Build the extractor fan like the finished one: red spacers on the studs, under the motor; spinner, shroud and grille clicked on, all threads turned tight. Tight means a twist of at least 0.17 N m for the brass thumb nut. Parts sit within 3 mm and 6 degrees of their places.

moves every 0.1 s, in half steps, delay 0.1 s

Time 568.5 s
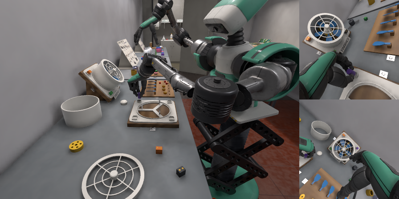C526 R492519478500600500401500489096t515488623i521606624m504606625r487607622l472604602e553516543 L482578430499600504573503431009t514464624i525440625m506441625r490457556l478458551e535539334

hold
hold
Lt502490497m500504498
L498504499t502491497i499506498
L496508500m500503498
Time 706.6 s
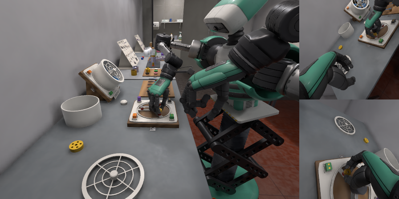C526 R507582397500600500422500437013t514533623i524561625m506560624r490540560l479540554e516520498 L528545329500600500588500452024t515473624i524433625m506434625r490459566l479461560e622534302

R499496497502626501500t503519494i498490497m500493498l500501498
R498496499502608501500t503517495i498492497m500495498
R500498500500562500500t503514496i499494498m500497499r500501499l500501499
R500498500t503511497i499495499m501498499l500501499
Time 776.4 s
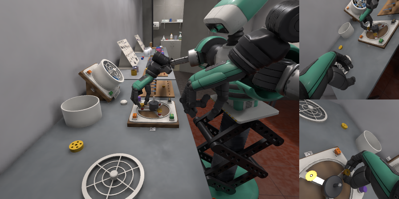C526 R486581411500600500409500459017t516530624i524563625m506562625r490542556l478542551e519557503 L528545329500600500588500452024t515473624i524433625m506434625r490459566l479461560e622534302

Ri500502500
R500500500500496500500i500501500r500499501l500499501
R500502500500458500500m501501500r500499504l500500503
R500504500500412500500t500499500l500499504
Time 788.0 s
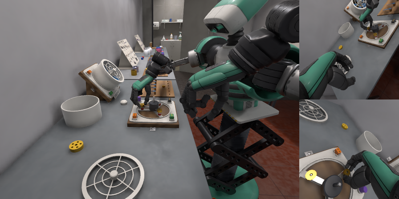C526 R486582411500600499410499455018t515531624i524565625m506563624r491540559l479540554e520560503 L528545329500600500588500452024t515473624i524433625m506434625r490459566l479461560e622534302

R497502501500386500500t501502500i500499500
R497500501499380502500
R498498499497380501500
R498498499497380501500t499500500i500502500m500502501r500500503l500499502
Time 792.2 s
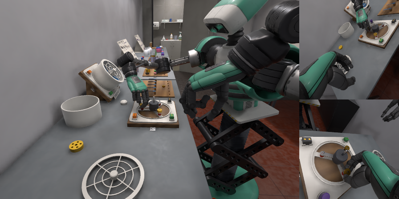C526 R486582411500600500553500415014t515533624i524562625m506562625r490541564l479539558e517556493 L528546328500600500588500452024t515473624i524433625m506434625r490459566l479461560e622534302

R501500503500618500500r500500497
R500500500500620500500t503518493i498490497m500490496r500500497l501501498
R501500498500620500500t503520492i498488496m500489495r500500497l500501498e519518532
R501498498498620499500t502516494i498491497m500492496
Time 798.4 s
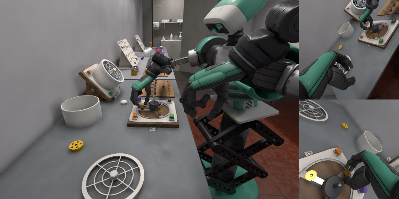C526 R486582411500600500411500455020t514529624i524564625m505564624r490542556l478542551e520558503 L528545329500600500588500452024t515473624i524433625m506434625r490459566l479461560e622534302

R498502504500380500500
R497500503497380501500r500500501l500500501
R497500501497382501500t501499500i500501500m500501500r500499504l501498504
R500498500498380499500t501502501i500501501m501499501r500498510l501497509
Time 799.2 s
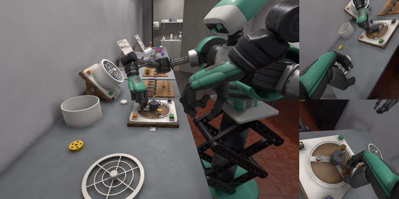C526 R486582411500600500550500413018t515531624i524566626m506562626r490540565l479539560e517556495 L528545329500600500588500452024t515473624i524433625m506434625r490459566l479461560e622534302

R501500503502552501500t502519493i499489497m500492496r500500497l501500497e511504546
R501500503502598501500r500500497l501501497
R501500503500618500500t502515495i499493498m499493497r500500497l501501497
R500500500498620499500t502518493i498491497m499490496r500500497
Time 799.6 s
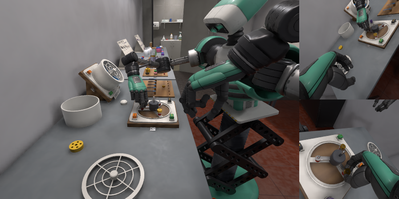C526 R486582411500600501528501404013t515534623i524562625m507562624r490540563l479539557e518556500 L528545329500600500588500452024t515473624i524433625m506434625r490459566l479461560e622534302

R501500498498620499500t503521492i498489496m499489495r500500497l500500498e520518536
R501498498500620500500t502518493i498491497m500492496l500500498
R499498497500622500500t501507498i499497499m500497499r500501500l501500500
R499496497500618500500t500499500i500501500m500501500r500500502l500500501
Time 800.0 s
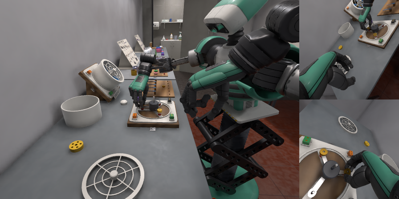C526 R487582411501600500446501416012t515534623i524562624m506560624r490540560l479540554e522559509 L528545329500600500588500452024t515473624i524433625m506434625r490459566l479461560e622534302

R498496499499580502500t500499500i500502500m500502500
R498498499499530502500i500503500m500503500l500500501
R497500501502462501500t501501499
R499502502503410499500i500500501
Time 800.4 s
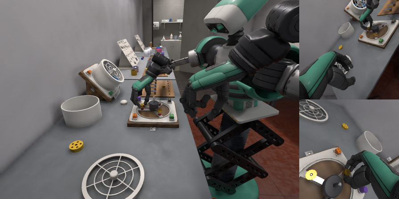C526 R486582411499600499410499457018t514531624i524564624m506562624r490540561l478540555e520559503 L528545329500600500588500452024t515473624i524433625m506434625r490459566l479461560e622534302

R499500502500384500500i500499500
R497500501499380502500
R496500500497380501500
R498500499498380499500t500498501i500502501m501501501r500500505l500499504
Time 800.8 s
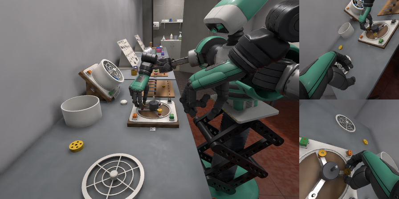C526 R486582411500600501460501408018t515531623i524564625m506564624r490540562l479540556e522559508 L528545329500600500588500452024t515473624i524433625m506434625r490459566l479461560e622534302

R500498500498378499500t500501502m501497501
R501498498497378501500
R501496498497410501500t500505499i499496499m500497499r500500501
R503498499t501515494i498490497m499494496r500500497l501500498
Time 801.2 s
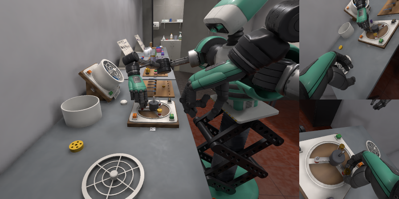C526 R486582411500600500544500410018t515531625i524566626m507563626r490540566l478539559e518557496 L528545329500600500588500452024t515473624i524433625m506434625r490459566l479461560e622534302

R501500503500526500500t502522491i498488496m499491495
R501500503500582500500t501514495i499493498m500495497r500500497l501501497
R501498503500614500500t502514495i499493498m500495498r500500497l501501497e526510584
R500498500501620498500t502516494i499492497m500493497r500500497
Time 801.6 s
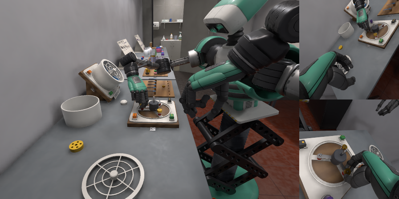C526 R486583411500600500536500407013t515534623i523563625m506561624r490540563l479539557e518558498 L528545329500600500588500452024t515473624i524433625m506434625r490459566l479461560e622534302

R500498500501620498500t503519492i498489496m499490496r500500497l500500498
R501498498500618500500t504522491i498488496m499489495r500500497l500500498
R499498497500620500500l500500498
R499496497500624500500t506523491i498487496m500489496r500501497l500501498
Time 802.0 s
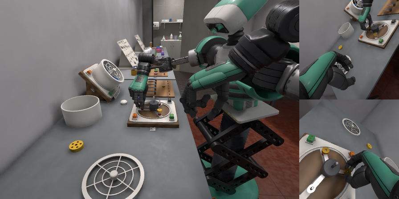C526 R487583411500600501454501411012t513534623i524562624m506561624r490540560l479540554e522558509 L528545329500600500588500452024t515473624i524433625m506434625r490459566l479461560e622534302

R499496497499600502500l500501498
R496496498499552502500
R498496499500516500500t510522492i498492497m499490496r499501499l500501499
Rt511518494i498494498m499492497
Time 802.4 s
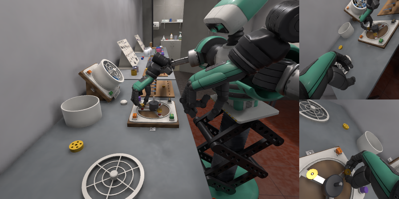C526 R487582411500600499410499457012t510534623i524560624m506561624r490541557l479541552e520558503 L528545329500600500588500452024t515473624i524433625m506434625r490459566l479461560e622534302

Rt511515495i498495498m500494497r500501499
Rt505508498i499497499m500497499
R498498499t499501500i500499500m501500500r500499500
Rt498500500i501500500m500501500
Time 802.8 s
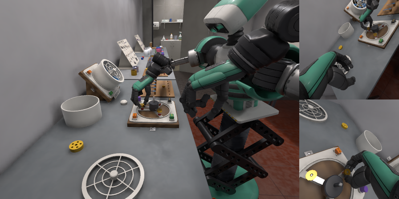C526 R486582411500600499409499459014t511533624i523561624m506561625r490542556l478542551e520558503 L528545329500600500588500452024t515473624i524433625m506434625r490459566l479461560e622534302

Rt499500499i500501500m500502500
R500500500500476500500t500499499i500502500m500503500
R499502502500430500500t500499499i500503500m500503500
R498502504500396500500t501499500i500501500
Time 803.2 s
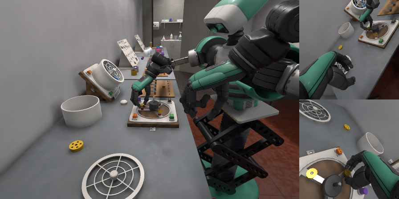C526 R486582410500600500415500448018t509530623i524563625m506564625r490541557l478542551e520558504 L528545329500600500588500452024t515473624i524433625m506434625r490459566l479461560e622534302

R498502504500384500500
R499500502499382502500t501498500r500500501l500499501
R498500499497382501500
R498498499498382499500
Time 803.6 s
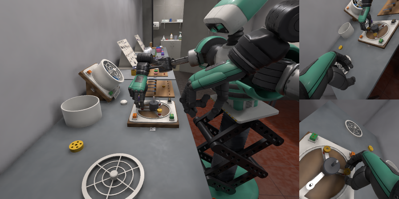C526 R486583411499600501480501402021t510529623i524564625m506565625r490541557l478541552e522558509 L528545329500600500588500452024t515473624i524433625m506434625r490459566l479461560e622534302

R500498500498382499500
R502498501497406501500i500498499
R503500499498452499500
R500500500500486500500i500499500
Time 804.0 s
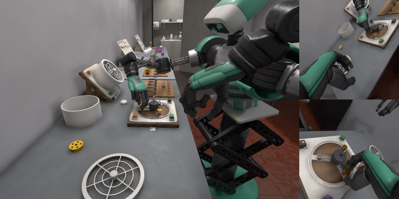C526 R486582411500600499550499413021t510528623i524563624m506565625r490541557l478541552e517557496 L528545329500600500588500452024t515473624i524433625m506434625r490459566l479461560e622534302

hold
hold
R501500498t505502502i500503501m500496501r500500509l501498508
hold
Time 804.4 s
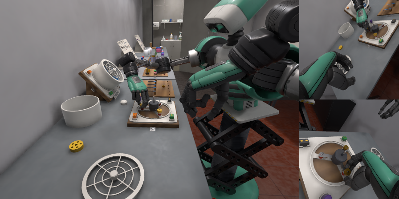C526 R486582411500600499551499414021t511528623i524564625m506565625r490541558l478541552e517556495 L528545329500600500588500452024t515473624i524433625m506434625r490459566l479461560e622534302

Rt504503501m500496500
R502500501t501501500i500499500m500499500r500500502
Rt501511496i499494498m500495497r500500499l500500499
Rt502521493i498489497m499490496r500500497l501500497
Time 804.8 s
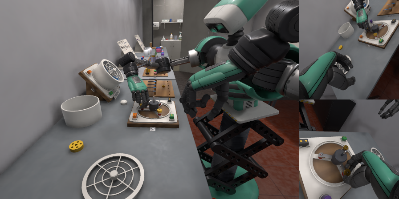C526 R486582411500600500551499414019t515530625i524565625m506562626r490540566l479539560e517556494 L528545329500600500588500452024t515473624i524433625m506434625r490459566l479461560e622534302

Rt502519494m499491496
R500498500500502500500t502519493m499490495r500500497l501501497
R500498500500512500500t503523491i499491497m500488494r500500497l501500497
R500498500500522500500t504527489i499489496m500486494
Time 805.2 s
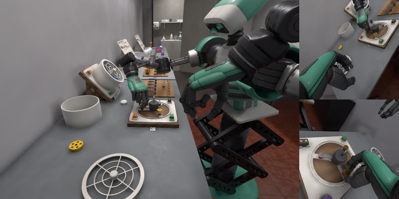C526 R486583411500600500550500414014t514533624i523562625m506561625r490540563l479539556e517556495 L528545329500600500588500452024t515473624i524433625m506434625r490459566l479461560e622534302

R500498500500526500500t505530487i498487495m499485493r500500497l500500498
R500498500500528500500t506533484i497486494m498482491l500500498
R500498500500528500500t507536482i497485494m498481490r500501497l500500498e505498526
R501500498500528500500t508534483l500501498
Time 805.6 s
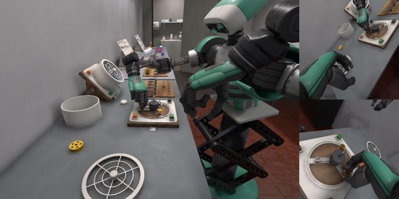C526 R486583411500600500533500406011t512534623i523561624m504559624r490540559l479539554e518557498 L528545329500600500588500452024t515473624i524433625m506434625r490459566l479461560e622534302

R501498498500528500500t509533484m502487493r500501498
R501498498500530500500t509531485m503489495
R501498498500530500500t508530486m503489495r499501498l500501499
R501500498500528500500t507528487i497486495
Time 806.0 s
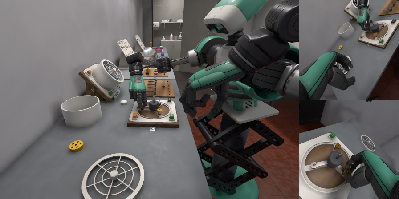C526 R486583411500600500513500401010t513535623i524561624m504558624r490541557l479540552e519557503 L528545329500600500588500452024t515473624i524433625m506434625r490459566l479461560e622535302

R501500498500528500500t507526488i497487495m501489494r500501499l500501499
R501500498500528500500t508525490i497489496m500489495r500501499
R501500498500528500500t508523491m500490495
R501500498500528500500
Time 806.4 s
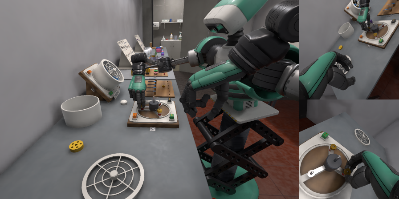C526 R486583411500600500494500400011t511534623i524561624m505559624r490542556l478541551e521558506 L528545329500600500588500452024t515473624i524433625m506434625r490459566l479461560e622535302

R499500497500528500500t509522491i498490496
R498500499500530500500
R498500499500530500500t510524490i498490496
R500500500500528500500
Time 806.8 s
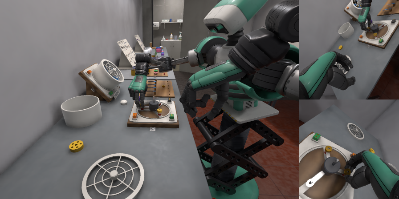C526 R486583411500600499474499404011t511534623i524560624m505559624r490543556l478541551e522558509 L528545329500600500588500452024t515473624i524433625m506434625r490459566l479461560e622535302

Rt511526489i497489496m500489495
hold
R498498499500502500500t511526489i497488496
hold
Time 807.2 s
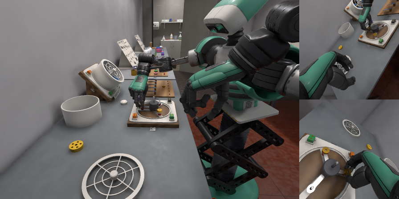C526 R486583411500600499465499406011t512534623i525560624m506559624r490543556l478541551e522558510 L528545329500600500588500452024t515473624i524433625m506434625r490459566l479461560e622535302

Rt511526489
R499500497502502501500t511525490
R499498497502510501500
R501498498500520500500t512524490i496489495m500490495
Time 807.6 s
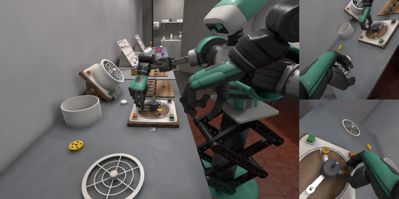C526 R486583411500600500464500407011t512534623i525560624m506559624r490543556l478541551e522558510 L528545329500600500588500452024t515473624i524433625m506434625r490459566l479461560e622535302

R501498498500526500500t512523491i496490496m500490496
R498498499501526498500
R498498499500526500500t511524490e498492499
R500498500500526500500i497488495
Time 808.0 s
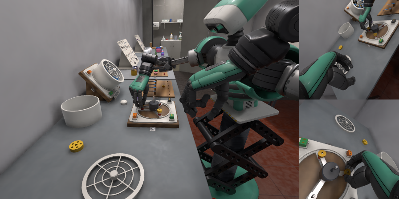C526 R486582411500600500448500414012t514533624i523561624m506559624r490543556l478541551e522558510 L528545329500600500588500452024t515473624i524433625m506434625r490459566l479461560e622535302

R503498499500524500500
R503498497500522500500t508519493i499490496m499493496
R502498496500516500500t503507498i500497499m500497499
Rt501499500i500501500m500501500
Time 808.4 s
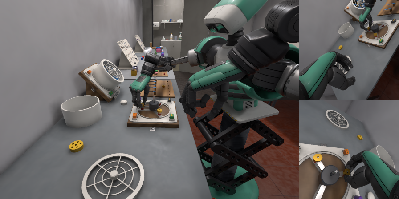C526 R486582411500600499435499424012t513533624i523561624m506559624r490543556l478541551e522557509 L528545329500600500588500452024t515473624i524433625m506434625r490459566l479461560e622534302

R503498499t502499500i500502500
Rt502499500i500503501m500502500
Rt502499500i500503501m500502500
Rt502497500i500504501m500504500
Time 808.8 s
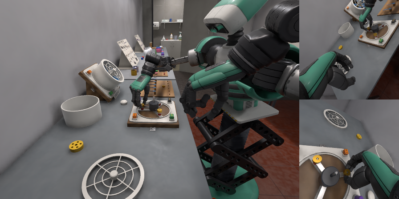C526 R486582411500600499434499425018t513530624i523564625m506562625r490543556l478541551e522557509 L528545329500600500588500452024t515473624i524433625m506434625r490459566l479461560e622534302

Rt502497500i500501500
Ri500499500
Rt500498500i500499500m500502500r500498503l500499501
Ri500501500m500502500r500498506l500498505
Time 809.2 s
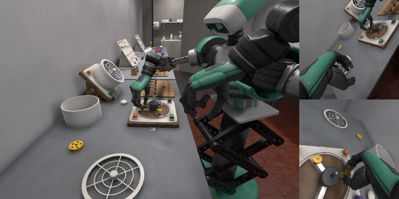C526 R486582411500600499434499425023t515527624i523565625m506565625r490543556l478541551e522557509 L528545329500600500588500452024t515473624i524433625m506434625r490459566l479461560e622534302

Ri501502500r500499504l500499504
Rr500501505l500500504
Rr500500505l501499504
Rr500499505l501499504
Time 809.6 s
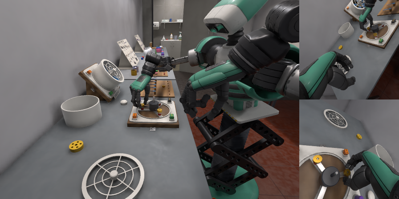C526 R486582411500600499434499425026t514526624i524567625m506567625r490541562l478540556e522557509 L528545329500600500588500452024t515473624i524433625m506434625r490459566l479461560e622534302

hold
hold
R500502500500458500500l500500501
R499502502500418500500
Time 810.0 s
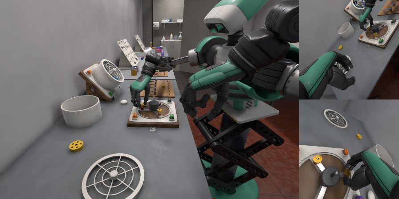C526 R487582411500600500436500423026t514526624i524567625m506567625r490540566l479539559e522557509 L528545329500600500588500452024t515473624i524433625m506434625r490459566l479461560e622534302

R497500501500398500500
R498500499499396502500t501501500i500498500m500498500
R498498499497396501500t501503500i500499500
R500498500498402499500t502513497i499494498m500494498r500500498l501501498
